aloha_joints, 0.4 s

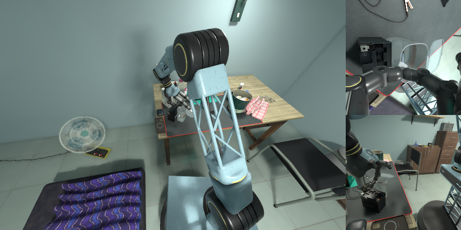R joints -28 35 -4 91 -16 76 146, 658 185 886, -19 -43 -88, -37 -80 47, 0, tips 0 -12 158, 30 103 173, 0 7 160, -30 102 172. Torso joints 346. Base. Head 2 48. Camera 19 206 1496, 67 2 -74, 3 -100 0
[-0.487, 0.614, -0.071, 1.596, -0.287, 1.319, 2.547, 0.00, 0.000, -0.012, 0.158, 0.030, 0.103, 0.173, 0.000, 0.007, 0.160, -0.030, 0.102, 0.172, 0.346, 0.000, 0.000, 0.000, 0.034, 0.839]

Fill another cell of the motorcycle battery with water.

[-0.488, 0.614, -0.070, 1.584, -0.286, 1.329, 2.545, 0.00, 0.000, -0.010, 0.157, 0.030, 0.106, 0.171, 0.000, 0.002, 0.158, -0.030, 0.107, 0.170, 0.346, 0.000, 0.000, 0.000, 0.035, 0.839]
